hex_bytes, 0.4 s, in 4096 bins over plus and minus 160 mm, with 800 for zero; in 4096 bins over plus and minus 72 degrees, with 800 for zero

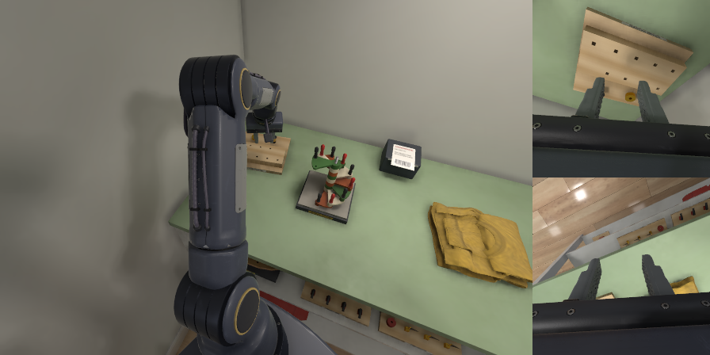R 533 488 4, 0 100 0, -75 0 66, 50. L -8 587 679, -1 96 29, -100 0 -5, 40. Base. Head 45 49. Camera 728, 0 76 65, 100 0 0

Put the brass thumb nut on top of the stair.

7FC8048008008008008B988A9A17D67E1801795A1F7BC90E789800800
